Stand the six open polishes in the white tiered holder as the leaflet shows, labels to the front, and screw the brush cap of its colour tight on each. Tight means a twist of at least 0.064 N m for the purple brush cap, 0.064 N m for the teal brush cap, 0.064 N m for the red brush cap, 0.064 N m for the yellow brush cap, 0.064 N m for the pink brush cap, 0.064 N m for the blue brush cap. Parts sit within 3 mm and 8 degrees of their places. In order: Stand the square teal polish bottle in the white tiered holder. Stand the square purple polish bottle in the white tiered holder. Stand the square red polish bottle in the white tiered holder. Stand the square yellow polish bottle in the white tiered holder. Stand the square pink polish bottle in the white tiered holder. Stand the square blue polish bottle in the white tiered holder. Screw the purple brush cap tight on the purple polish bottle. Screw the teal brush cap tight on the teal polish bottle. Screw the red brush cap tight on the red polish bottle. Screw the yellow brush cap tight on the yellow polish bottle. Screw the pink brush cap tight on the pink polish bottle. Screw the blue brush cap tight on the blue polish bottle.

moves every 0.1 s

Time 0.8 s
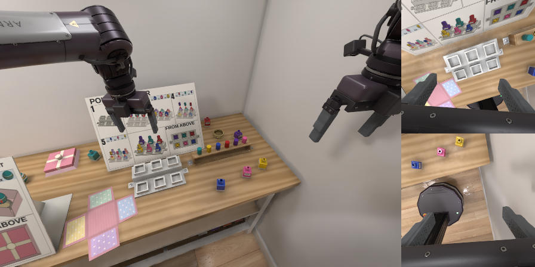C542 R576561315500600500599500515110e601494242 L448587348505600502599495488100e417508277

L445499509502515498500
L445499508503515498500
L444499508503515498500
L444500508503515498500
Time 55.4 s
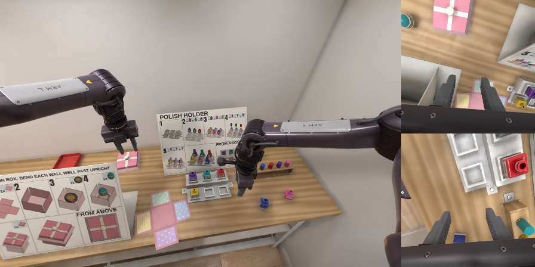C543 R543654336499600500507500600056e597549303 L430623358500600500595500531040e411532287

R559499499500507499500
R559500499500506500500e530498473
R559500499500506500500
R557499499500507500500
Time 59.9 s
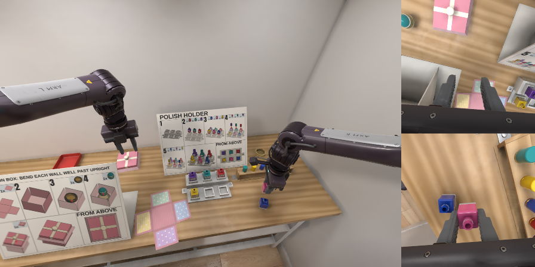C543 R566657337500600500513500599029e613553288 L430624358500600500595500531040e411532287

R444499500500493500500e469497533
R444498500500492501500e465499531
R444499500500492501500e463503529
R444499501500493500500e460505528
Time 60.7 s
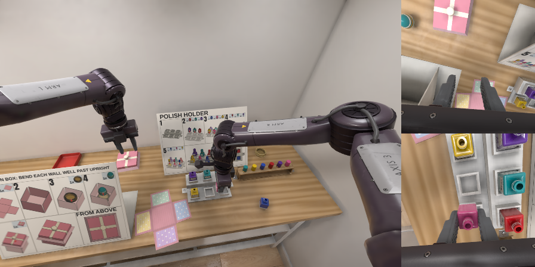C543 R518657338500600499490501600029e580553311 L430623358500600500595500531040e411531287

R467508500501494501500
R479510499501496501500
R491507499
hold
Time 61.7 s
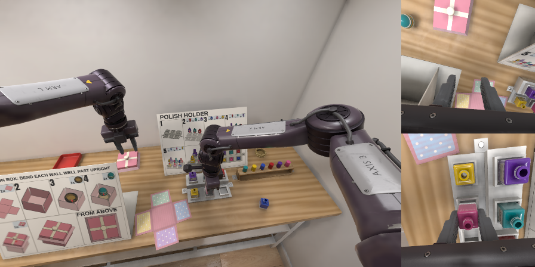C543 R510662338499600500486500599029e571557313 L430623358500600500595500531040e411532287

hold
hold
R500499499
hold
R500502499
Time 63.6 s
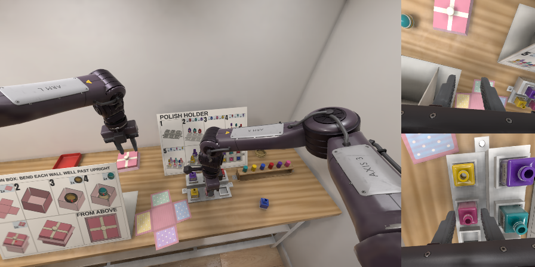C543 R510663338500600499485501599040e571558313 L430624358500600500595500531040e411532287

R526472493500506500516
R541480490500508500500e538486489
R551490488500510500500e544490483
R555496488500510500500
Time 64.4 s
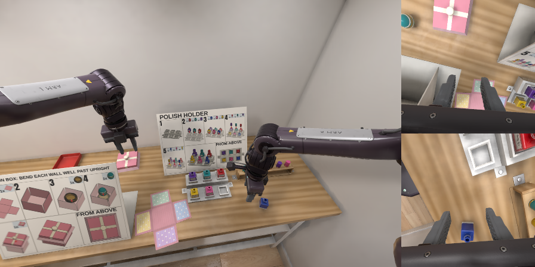C543 R547654330500600500510500600056e607552295 L430623358500600500595500531040e411532287

R545506489500509500500e525500473
R534509492500508500500
R521511494500506499500
R509507497
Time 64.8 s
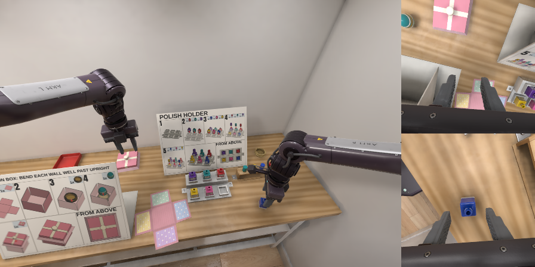C542 R565657327499600500523500597056e616553285 L430623358500600500595500531040e411532287

hold
R500499499500500500500
hold
hold
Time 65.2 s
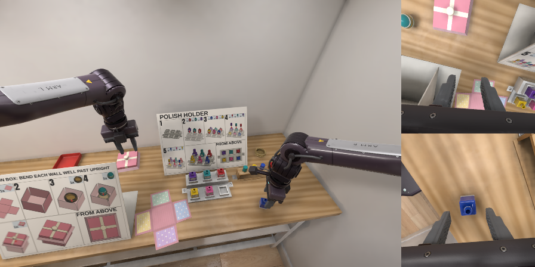C543 R567659326500600500524500597056e616553284 L430623358500600500595500531040e411532287

hold
hold
R498499499
hold
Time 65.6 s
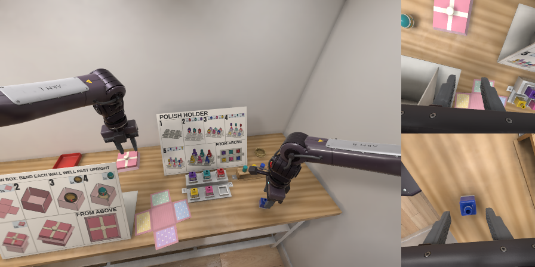C543 R566659326500600500524500597056e616553284 L430623358500600500595500531040e411532287

hold
R499499499
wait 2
R500509499
R499519499500499500500
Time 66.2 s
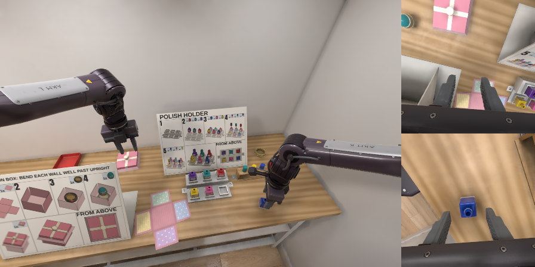C542 R566662326500600500524500597056e616554285 L430623358500600500595500531040e411532287

R499523499
R500520499
R500511499
R499503499
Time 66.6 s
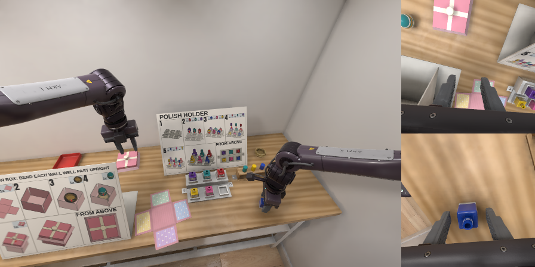C543 R566669326500600500523500597056e614557287 L430623358500600500595500531040e411532287

hold
R499499499500499500460
R500498499500500500460
R500499499500500500460
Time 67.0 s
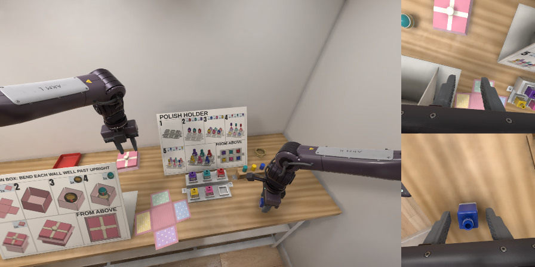C543 R566669326500600500523500597056e614557287 L430623358500600500595500531040e411532287

hold
hold
R499499499501500500460
R499499499501500500466
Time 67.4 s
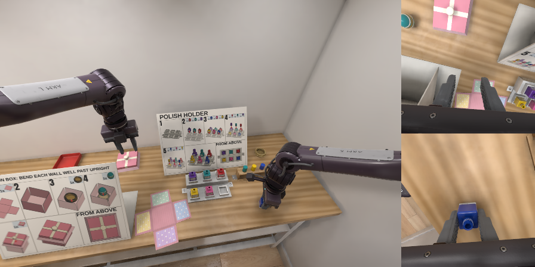C543 R566669326500600500523500597029e614557287 L430623358500600500595500531040e411532287

hold
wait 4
R499490499500501500500
R496481500500505500500
R483477505500517500500
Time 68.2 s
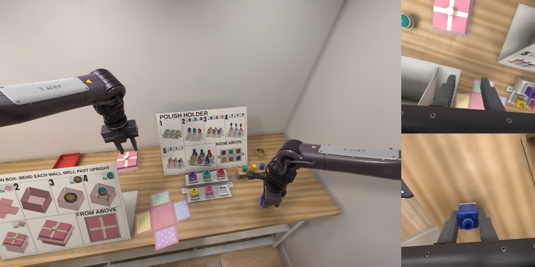C543 R565665327499600501526500597029e615556286 L430623358500600500595500531040e411532287

R468478510499529499500e481494523
R457482514499533499500
R452487517500533500500
R452492515500533500500
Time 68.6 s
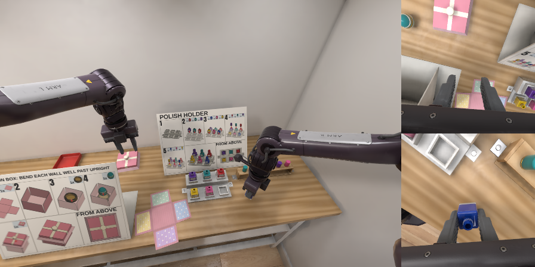C542 R551658332500600500562500578029e604555297 L430623358500600500595500531040e411532287

R453494515500533500500
R457500514501533500500
R462505512501533500500e464511519
R474510508501527500500e472510513
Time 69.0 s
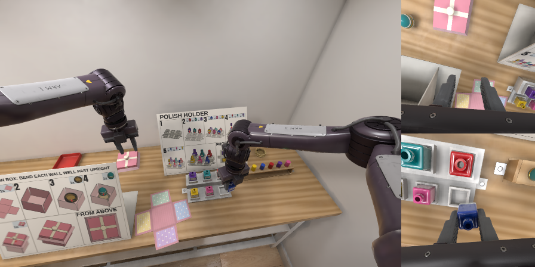C543 R531657339500600500592500538029e589559307 L430623358500600500595500531040e411532287

R486512504501519501500e483510507
R495508501500510501500
hold
R501499499
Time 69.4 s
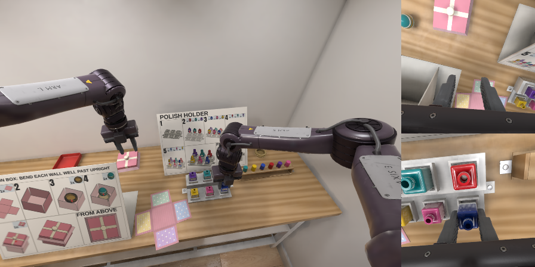C543 R525662340500600500599500515029e585562308 L430623357500600500595500531040e411532287

hold
hold
hold
R501504499
R501510499
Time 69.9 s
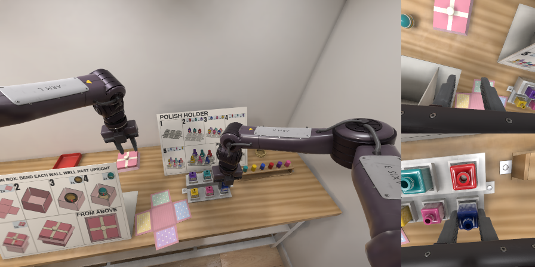C543 R526663341500600500599500515029e585562308 L430623358500600500595500531040e411532287

R501512499
R500511498501500500514
R500507498501500499511
hold
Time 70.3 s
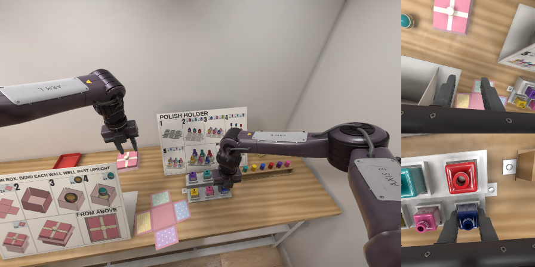C543 R526667340501600500599499515029e584565308 L430623358500600500595500531040e411532287

R500500499500500500500
hold
hold
hold
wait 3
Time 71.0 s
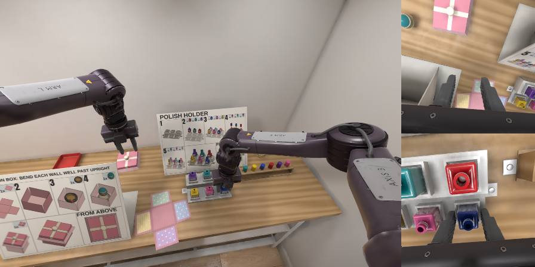C543 R526668341501600500599499515040e584565309 L430623358500600500595500531040e411532287

R501499499
hold
hold
hold
R500489499
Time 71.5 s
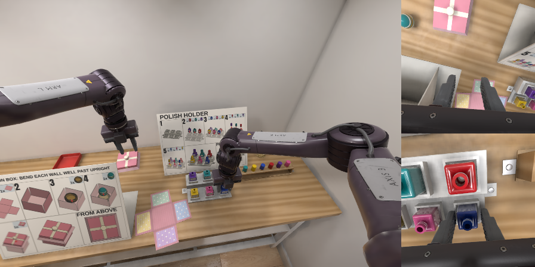C543 R526667341501600500599499515040e584565308 L430623358500600500595500531040e411532287

R501478499500498500500
R508471502500488500500
R517470506500477500494
R530476511500466500500e515479495
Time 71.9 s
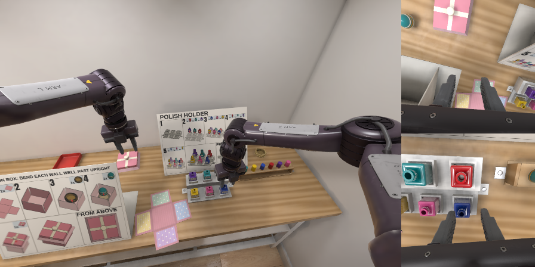C543 R530656342500600501595499533040e589559307 L430623358500600500595500531040e411532287

R541484514499458500500e518481492
R546488517499456500500e519485490
R549490519500455500500e516485490
R550492519500455500500
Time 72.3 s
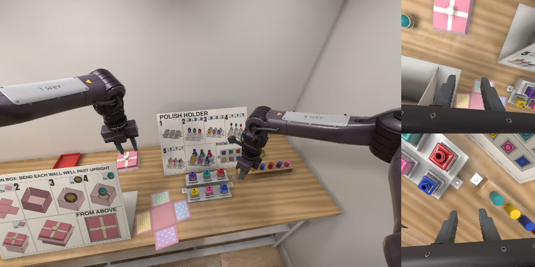C543 R549651350500600500554500584034e598551302 L430623358500600500595500531040e411532287

R550492519500455500500
R550493518500455500500
R549493519501455500500
R548495519501455499500
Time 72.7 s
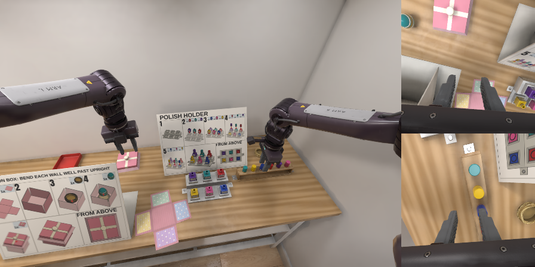C543 R572648359499600500489500599034e603547298 L430624358500600500595500531040e411532287

R546497517500454499500e496500503
R540502515500455500500e496508504
R534506513500459500500e493513507
R523510508501468499500e492511507
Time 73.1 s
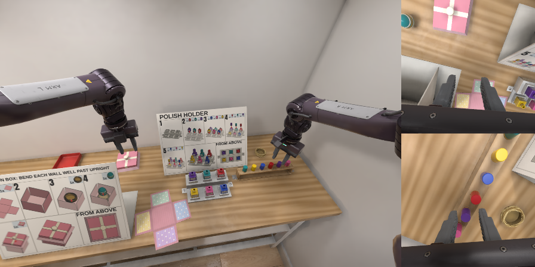C543 R589648366499600499435500576034e602549299 L430623358500600500595500531040e411532287

R511511503501478500500e493509506
R504507499500488500500e494508505
hold
hold
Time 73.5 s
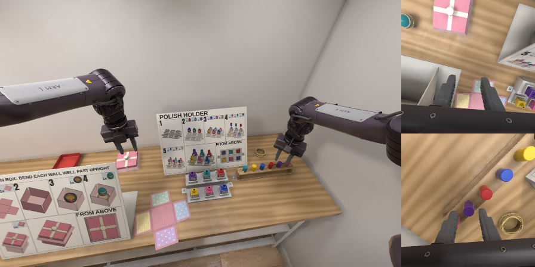C543 R593652368500600499416500554034e601551299 L430623357500600500595500531040e411532287

hold
hold
hold
R498499498
hold
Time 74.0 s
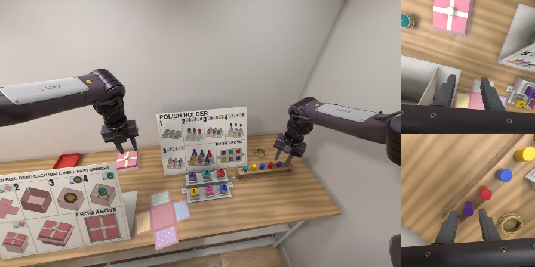C543 R593652368500600500416500554034e601551299 L430623358500600500595500531040e411532287

hold
hold
R499506498
R499513498
R499516498
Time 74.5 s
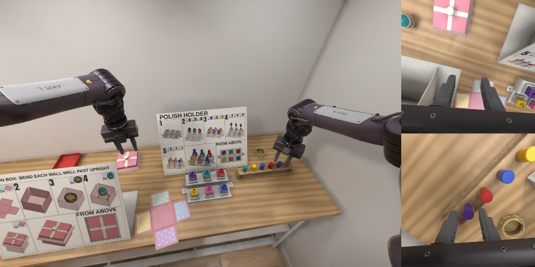C543 R593655368500600499416500554034e600553300 L430623358500600500595500531040e411532287

R499514499
R499508498
hold
hold
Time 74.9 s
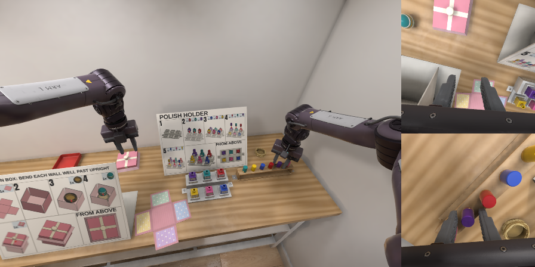C543 R593660367500600499416500554034e599555301 L430623357500600500595500531040e411532287

R500498498501500500466
hold
hold
hold
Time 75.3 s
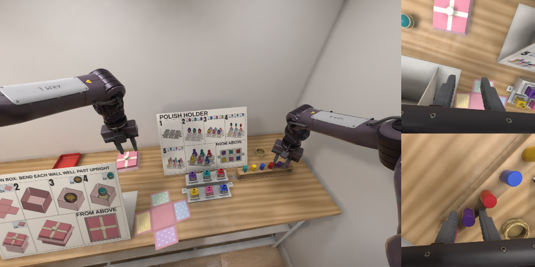C543 R593659367500600500416500554034e600555300 L430623358500600500595500531040e411532287

hold
hold
hold
hold
R499488498
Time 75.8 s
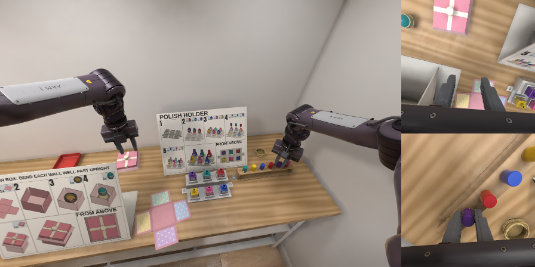C543 R593659367500600500416500554020e600555300 L430623358500600500595500531040e411532287

R498476498500498499500
R495464498500488499500
R489458497500476500500
R477463495499464500500
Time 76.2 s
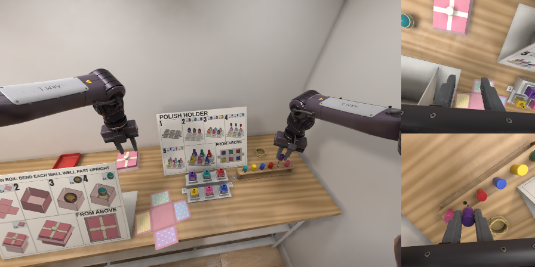C543 R590643367500600501405500531020e603547298 L430623358500600500595500531040e410532287

R464473493499456500500
R453482492500453500500
R448489491500453500500
R444494490500454500500
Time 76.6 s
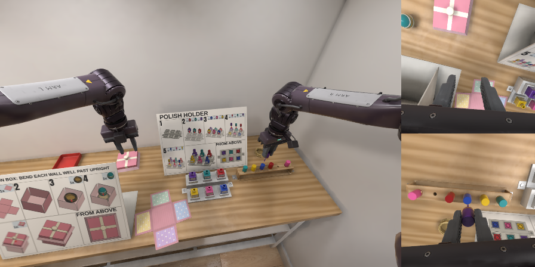C543 R569637364500600500408500460020e599540299 L430623358500600500595500531040e411532287

R442497490500456500500
R442498489500456500500
R442499489500456500500
R442499490500457501500
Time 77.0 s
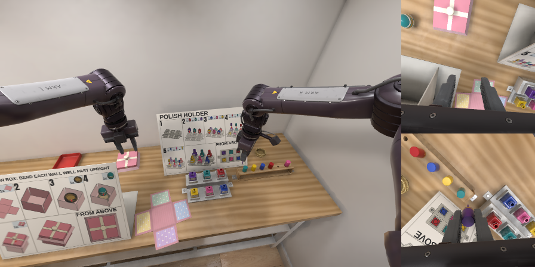C543 R543637360501600500454501411020e588536305 L430623358500600500595500531040e411532287

R442499490499457501500
R442499490500456500500
R443499490500457500500
R444499490500457500500
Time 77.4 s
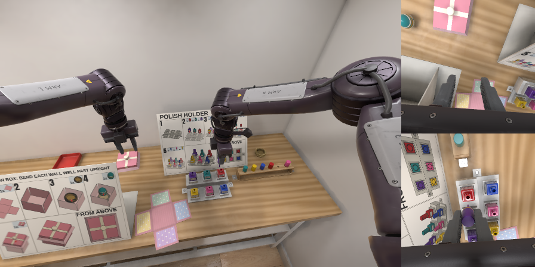C543 R518636356501600500519500402020e571533310 L430623358500600500595500531040e411532287

R446500491500458501500
R448501491500459501500
R453503491500460500500
R465505493500468500500
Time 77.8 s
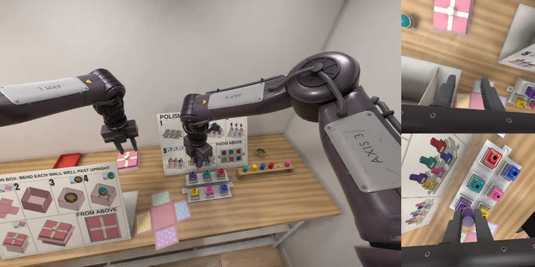C543 R496638352501600500573499432020e552532311 L430623358500600500595500531040e411532287

R478506496500478501500
R490504497500488501500
hold
hold
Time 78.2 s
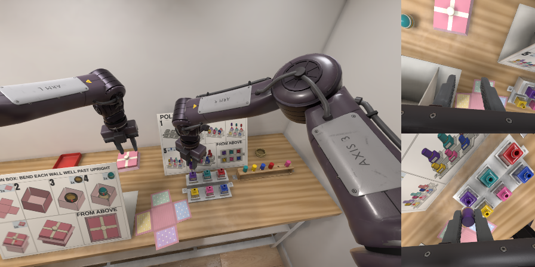C543 R492639351500600500583500444020e546533311 L430623358500600500595500531040e411532287

hold
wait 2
R502499500
R503499500
R503500499
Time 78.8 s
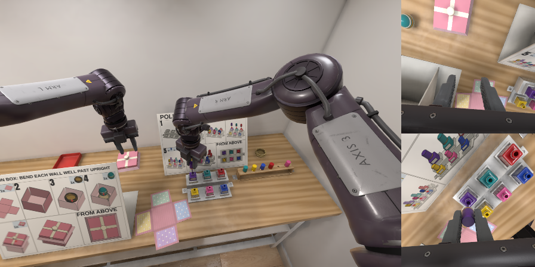C543 R492639352500600500582500443020e546533311 L430623358500600500595500531040e411532287

hold
hold
hold
R501506499
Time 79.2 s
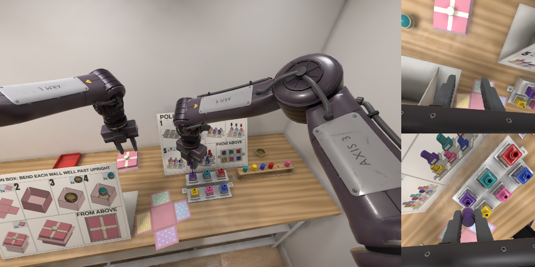C543 R492639352500600500582500443020e546533311 L430623358500600500595500531040e411532287

R501512499
R501517499
R501517499
R501515498
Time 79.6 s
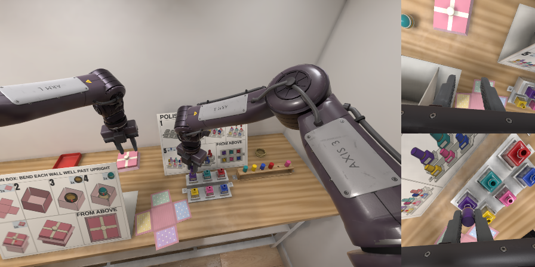C543 R492647352500600499582500443020e545537312 L430623358500600500595500531040e411532287

R501511499
R501508499
R501506499501502500500
R501503499500516500500
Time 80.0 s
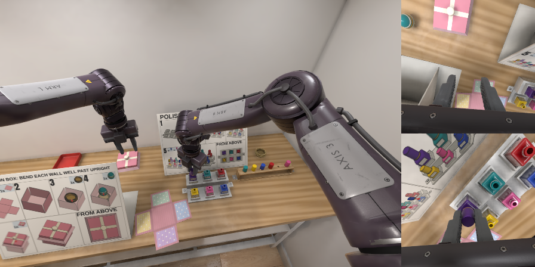C543 R492651352500600500580500439020e544540313 L430623358500600500595500531040e411532287

R501501498500533500500
R501500499500545500500
R501500499500552500500
R501500499500555501500
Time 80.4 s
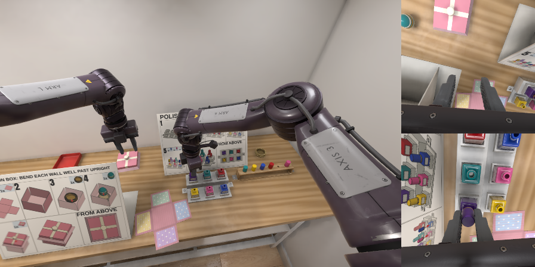C543 R492651352500600500521499402020e547546314 L430623358500600500595500531040e411532287

R501500499501555501500
R501500499500555500500
R500500499500556500500
R500500499500556500500
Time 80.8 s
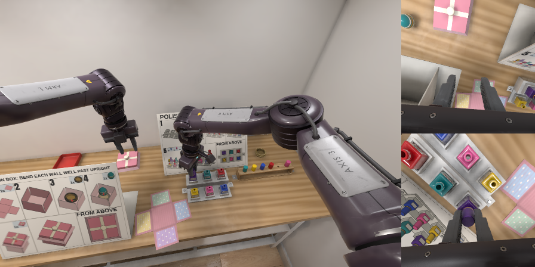C543 R492651352500600499440500420020e550553315 L430623358500600500595500531040e411532287

R501500499501555500500
R501500499501555500500e498506501
R501500499500555500500e495499500
R501500499500556500500
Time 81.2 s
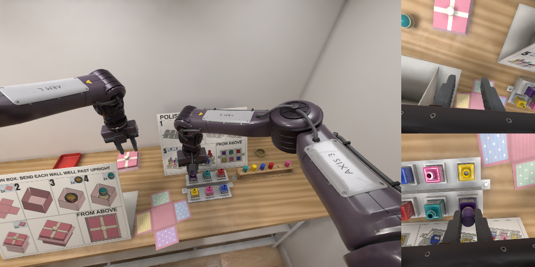C543 R492652352500600500402500482020e551555315 L430623358500600500595500531040e411532287

R501500499500556500500e497503500
R501500499500555500500e495498500
R501500499500555500500e495501501
R501500499500556500500e496501500
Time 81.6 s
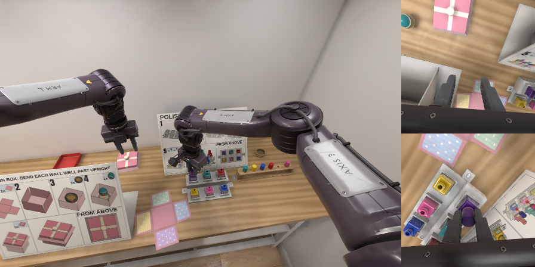C543 R492652352500600500429500571020e551556315 L430624358500600500595500531040e411532287

R501500499500556500500e496502500
R501500499500555500500e497505500
R501500499500555500500e495501501
R501500499500556500500e495499500
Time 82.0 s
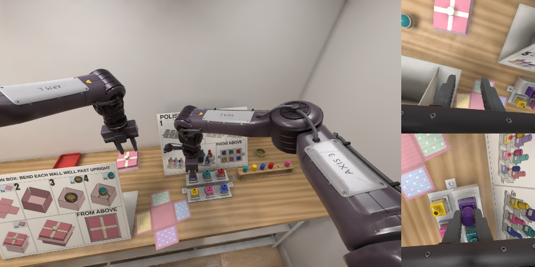C543 R492652352500600500507500600020e551556315 L430623358500600500595500531040e411532287

R501500499500555500500e496503500
R501500499500555500500e495501500
R501500499500556500500
R501500499500556500500e496504500
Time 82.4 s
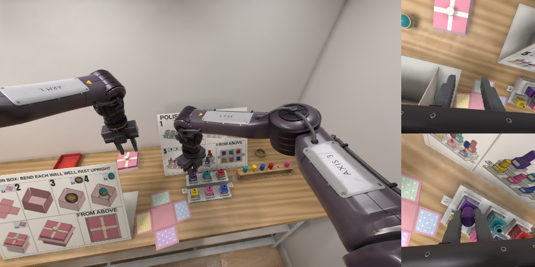C543 R492652352500600500580500560020e551557315 L430624358500600500595500531040e411532287

R501500499500554500500
R501500499500548500500
R501500499500540500515
R501500499500523500508
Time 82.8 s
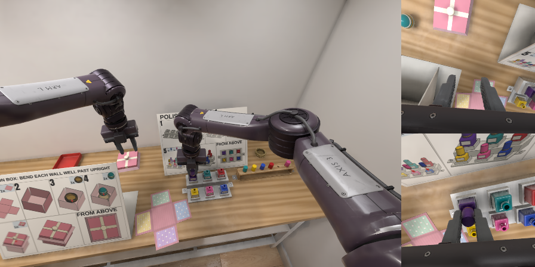C543 R492652352501600499600499498020e551560314 L430623358500600500595500531040e411532287

hold
hold
hold
hold
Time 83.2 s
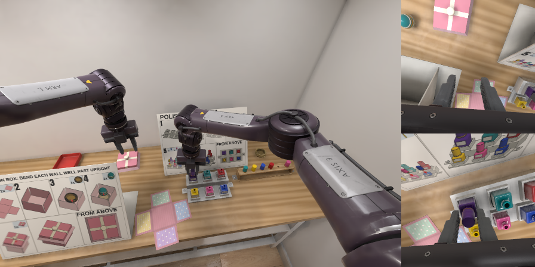C543 R492652352501600499600499496028e551560314 L430623357500600500595500531040e411532287

R501498498501497501500
R501498498501483501500e498494501
R501499499500467500500
R501499499500454500500
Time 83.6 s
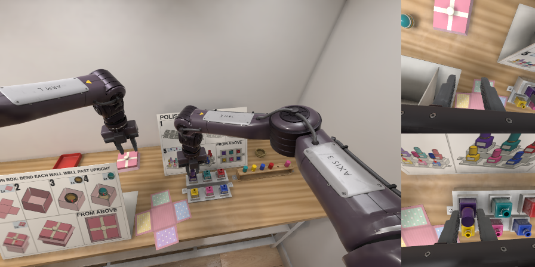C543 R492652352500600500595500531028e551558315 L430624358500600500595500531040e411532287

R501499499500446500500e493488500
R501499498500444500500
R500499498500443500500
R501499499500443500500e490485499
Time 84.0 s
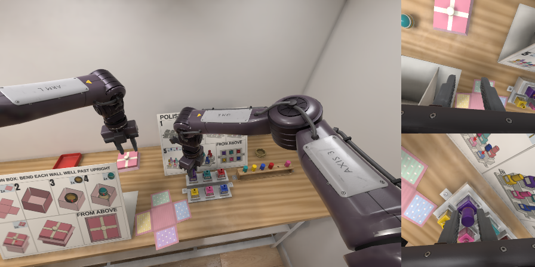C543 R492652352500600500538500593028e550553314 L430624357500600500595500531040e411532287

R501499499500443500500
R501499499500443500500
R501499498500443500500
R501499499500444500500e492493498
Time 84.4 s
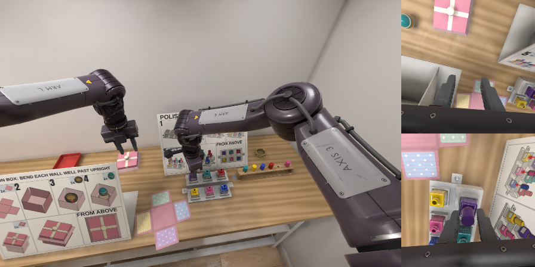C543 R492652352500600500453500588028e547546314 L430623358500600500595500531040e411532287

R501499499500444500500e494499499
R501499498500443500500e497503500
R501499499500443500500e497502500
R501500499500443500500e497503500
